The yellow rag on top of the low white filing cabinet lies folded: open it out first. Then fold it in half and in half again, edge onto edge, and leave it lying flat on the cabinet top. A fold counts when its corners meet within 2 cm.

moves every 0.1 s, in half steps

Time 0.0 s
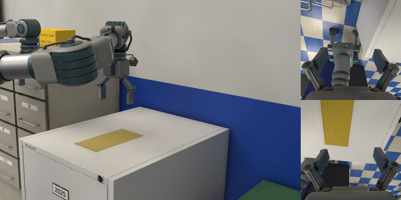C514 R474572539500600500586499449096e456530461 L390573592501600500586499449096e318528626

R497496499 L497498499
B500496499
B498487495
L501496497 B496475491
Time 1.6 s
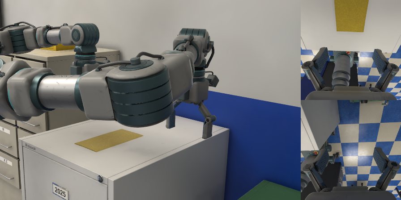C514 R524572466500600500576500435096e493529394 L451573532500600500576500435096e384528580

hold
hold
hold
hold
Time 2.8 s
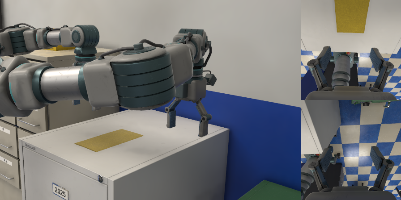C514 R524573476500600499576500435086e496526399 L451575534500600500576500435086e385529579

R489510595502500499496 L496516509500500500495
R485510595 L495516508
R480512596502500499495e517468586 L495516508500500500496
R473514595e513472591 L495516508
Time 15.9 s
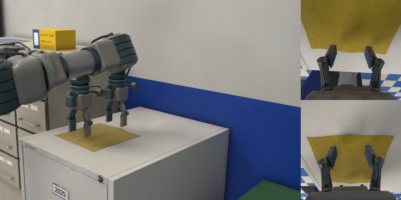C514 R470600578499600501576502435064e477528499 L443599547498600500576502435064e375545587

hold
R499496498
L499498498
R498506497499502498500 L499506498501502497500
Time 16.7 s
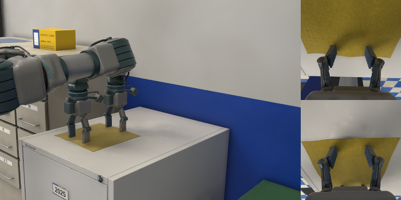C514 R470605579500600500575500434064e476531500 L442605547500600500575500434064e374549587

R499512498 L496514498
R498510497500500500490 L497508499500500500490
R497506499 L497506502
R496504500500500500490 L495504503501500502490
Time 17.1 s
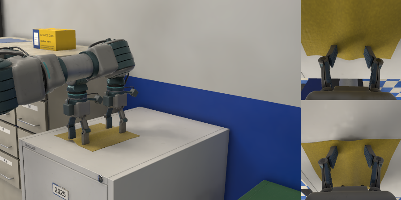C514 R470606579501600500575500434056e476532501 L442606547501600500575499433056e373549587

R494506502500500500490 L495506503501500502490
R494506502498500501490 L493506504499500503490
R494504502498500501490 L492506505499500503490
R496506500500500500490 L493504504501500502490
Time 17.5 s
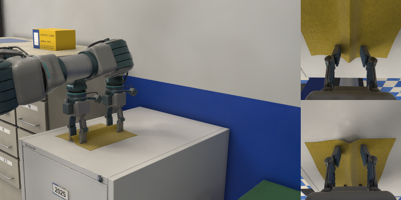C514 R469606579501600500575499433044e475532502 L442605547501600500574499433044e372549588

R494504502500500500490 L493504504501500502490
R496504500498500501490 L493504504501500502490
R495502503498500501490 L493502504501500502490
R494502502500500500490 L495502503501500502490
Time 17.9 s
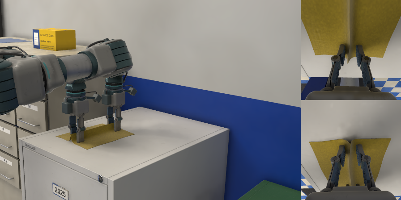C514 R468606580501600500574499433025e474532502 L440605548501600500574499433020e371549588

R494502502500500500490 L495502503500500500490
R497502499500500500491 L494502502500498500492
R497502499500500500493 L496500500501498502495
L497500499501500502500
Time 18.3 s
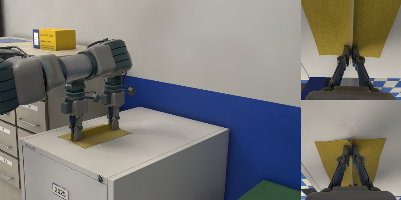C514 R468606581501600500574499433005e474532503 L440605549501600500575500434003e371549589

R500500496500498500495
hold
hold
hold
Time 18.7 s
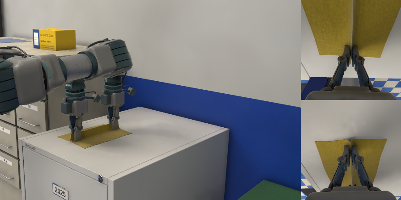C514 R468606581501600500575499434003e474532503 L440605549501600500575500433003e371549589

R498478497 L499478498
R499456498 L498454501
R492432503 L493432507
R485420510 L485422510
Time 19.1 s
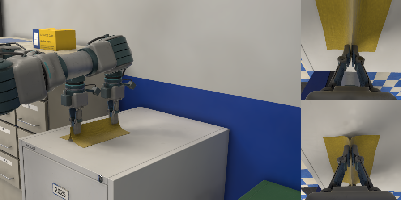C514 R467598581501600500575499434003e474528502 L439597550501600500575500433003e370545589

R480414513e470464517 L483414514
R487422509 L488422510
R512462485 L512464485
R541510460 L541510460e550502475
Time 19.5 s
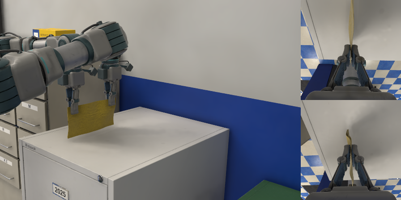C514 R465583582501600500575499434003e472521502 L438582551501600500575499433003e370538590

R558540449 L556540450e561516466
R557550447 L558550449e559526462
R549556450 L551558451
R544562453 L544562453
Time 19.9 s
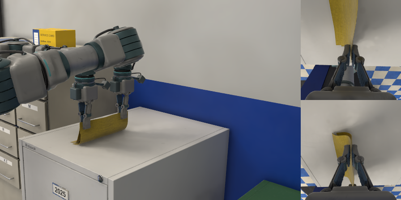C514 R476592573501600500575499434003e483524493 L449591541500600500575500433003e383542582

R544558458 L541558457
R543546460 L542548461
R537528465 L537530465
R528514470500502500521e514508481 L530516469499500498521
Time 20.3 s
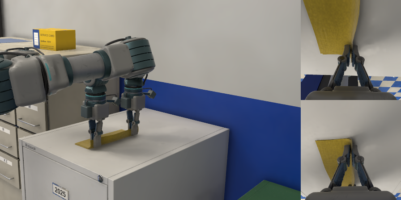C514 R487605563500600500575500434003e489529485 L459604532500600500575501434003e392548573

R522504474e510502486 L524506475
R521500477499500498540e509504487 L520502480501500497540
R520502480499498498534e508510490 L519502481501500497536
R519500481500500500531e508508490 L517498482499500498533
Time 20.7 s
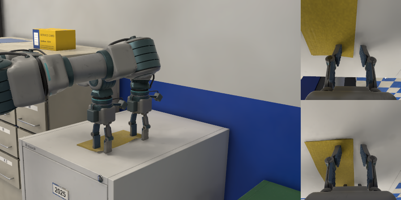C514 R493606558500600500575500434050e492529481 L465605527500600500575500434050e397549568

R514478484e506496491 L515476486
R511456488e504486491 L511456488
R503462493e498486501 L505466492
Re497500507 L498486497500500500500
